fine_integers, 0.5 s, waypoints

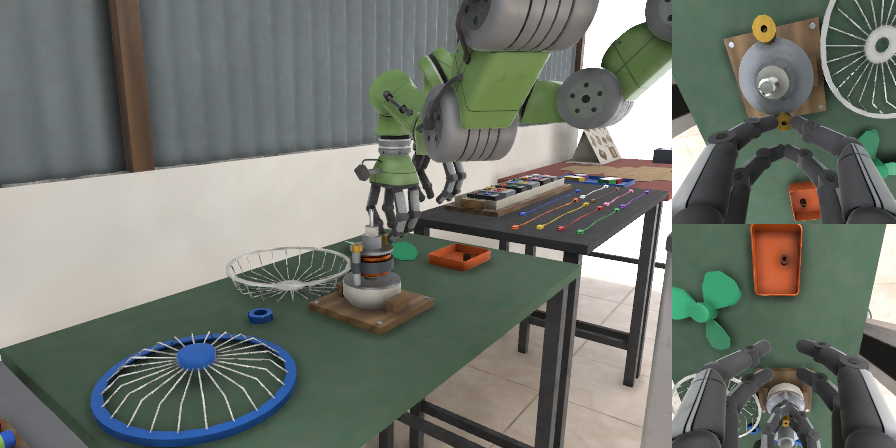R 411 -211 946, 0 0 -100, -100 0 0, 27, tips 18 -22 146, 18 22 146, -18 22 146, -18 -22 147. L 407 -56 896, 0 0 -100, 97 -22 0, 11, tips 19 13 145, 18 -14 145, -18 -4 145, -18 5 145. Base. Camera -145 733 1143, 65 -73 -23, -75 -66 -1
41051,-21098,94571,-22190,22228,89,2733,1828,-2178,14648,1842,2155,14628,-1842,2183,14620,-1842,-2153,14672,40748,-5568,89630,24560,19555,-11,1123,1940,1327,14457,1842,-1396,14543,-1842,-354,14472,-1842,524,14498,0,0,0

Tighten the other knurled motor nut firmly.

41045,-21114,94568,-22188,22225,92,2727,1817,-2235,14620,1842,2214,14621,-1842,2192,14615,-1842,-2186,14680,40173,-5250,89799,27738,14765,41,0,1847,-1617,12682,1842,2903,11449,-1842,3691,11124,-1842,-3478,11198,-4,5,-3
